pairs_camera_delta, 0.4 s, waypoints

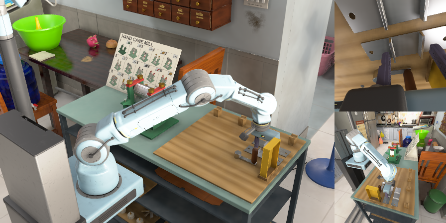R 364 138 1517, 3 86 51, 76 32 -57, 61. Base. Camera 955, -3 -86 -52

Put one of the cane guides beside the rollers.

position x=+2 y=+15 z=+8 rotation rx=+0.0 ry=+0.0 rz=-0.1 | base forward=+0 left=+1 turn_left=+0.0
